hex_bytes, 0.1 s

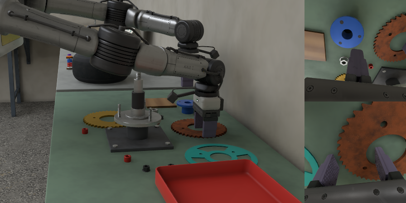R 166 398 1154, 0 100 0, -19 0 98, 70. L 125 307 1354, 1 100 -2, 19 -2 -98, 0. Base. Camera 418, 1 27 96, 100 -3 0

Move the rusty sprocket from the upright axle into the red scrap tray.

80B80081B800800800420800800800800800800FFF800800800
